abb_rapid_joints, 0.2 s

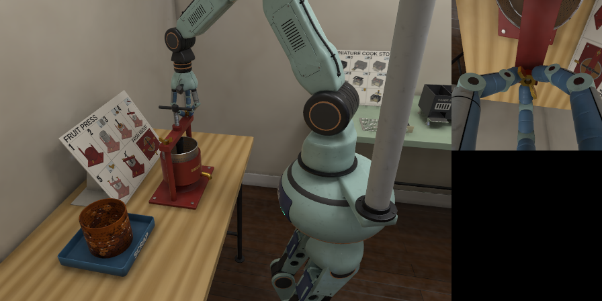R joints 34 23 102 3 51 -1, 406 -274 1052, 0 0 -100, 82 -57 0, 13, tips 0 -14 145, 14 8 146, -13 6 146. Torso joints 322. Base. Camera 291 763 1506, -2 -86 -51, -100 3 -2
MoveAbsJ [34.2,23.1,102.2,2.6,51.4,-1.3], vmax, fine, tool0;
g_MoveTo 13.1;
Set_thumb [0.0,-13.5,145.1];
Set_index [13.7,7.8,145.9];
Set_middle [-13.0,6.2,145.5];
Set_torso [321.9];
Set_base [0.0,0.0,0.0];

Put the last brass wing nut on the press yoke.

MoveAbsJ [34.2,23.0,102.2,2.6,51.4,-1.3], vmax, fine, tool0;
g_MoveTo 20.6;
Set_thumb [0.0,-18.6,145.5];
Set_index [17.8,9.8,145.8];
Set_middle [-16.5,9.2,145.5];
Set_base [-0.1,0.1,0.0];
